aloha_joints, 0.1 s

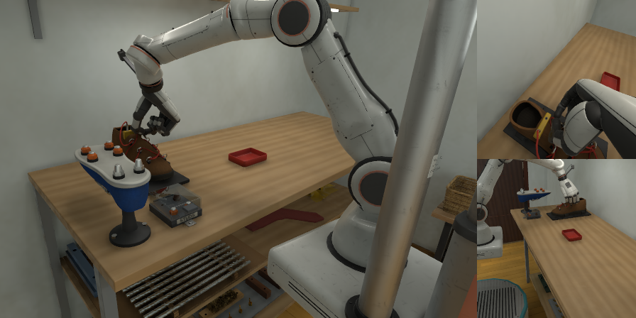R joints -28 29 80 -47 69 104, 729 260 111, 29 38 -88, 29 -91 -30, 0, tips 24 54 154, 26 76 157, 9 63 96, -14 59 85, -30 57 78. Torso joints 390. Base. Camera -253 597 445, 75 -55 -37, -58 -82 4
[-0.480, 0.501, 1.402, -0.822, 1.205, 1.814, 0.00, 0.024, 0.054, 0.154, 0.026, 0.076, 0.157, 0.009, 0.063, 0.096, -0.014, 0.059, 0.085, -0.030, 0.057, 0.078, 0.390, 0.000, 0.000, 0.000]

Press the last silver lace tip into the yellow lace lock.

[-0.462, 0.499, 1.398, -0.766, 1.196, 1.761, 0.00, 0.025, 0.057, 0.153, 0.027, 0.074, 0.155, 0.009, 0.063, 0.096, -0.014, 0.059, 0.085, -0.030, 0.057, 0.078, 0.390, 0.000, 0.000, 0.000]
